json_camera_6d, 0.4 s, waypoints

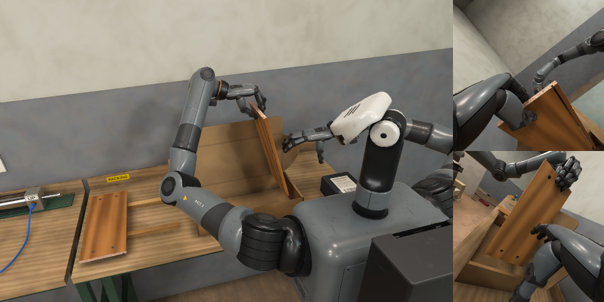R 288 20 1194, -34 81 48, -94 -31 -15, 96, tips 17 -29 114, 31 122 113, 6 123 115, -20 123 111. L 112 -131 1064, 56 68 46, -81 56 16, 7, tips 16 -28 123, 24 -51 125, 6 -51 124, -13 -50 121. Base. Camera 1688, -5 -87 -50
{"right": {"position": [0.288, 0.020, 1.194], "rotation": [-0.029, 0.501, -0.865, -0.938, -0.312, -0.149], "gripper": 0.096, "thumb": [0.017, -0.029, 0.114], "index": [0.031, 0.122, 0.113], "middle": [0.006, 0.123, 0.115], "ring": [-0.020, 0.123, 0.111]}, "left": {"position": [0.112, -0.131, 1.064], "rotation": [0.151, 0.467, -0.871, -0.813, 0.560, 0.159], "gripper": 0.007, "thumb": [0.016, -0.028, 0.123], "index": [0.024, -0.051, 0.125], "middle": [0.006, -0.051, 0.124], "ring": [-0.013, -0.050, 0.121]}, "base": [0.000, 0.000, 0.000]}

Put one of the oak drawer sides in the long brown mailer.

{"right": {"position": [0.264, 0.016, 1.186], "rotation": [0.086, 0.492, -0.866, -0.923, -0.288, -0.255], "gripper": 0.096, "thumb": [0.017, -0.030, 0.114], "index": [0.031, 0.121, 0.113], "middle": [0.006, 0.123, 0.115], "ring": [-0.020, 0.123, 0.111]}, "left": {"position": [0.121, -0.079, 1.100], "rotation": [0.147, 0.467, -0.872, -0.810, 0.563, 0.165], "gripper": 0.000, "thumb": [0.021, -0.059, 0.110], "index": [0.022, -0.031, 0.114], "middle": [0.006, -0.046, 0.121], "ring": [-0.012, -0.043, 0.118]}, "base": [0.000, 0.000, 0.000]}
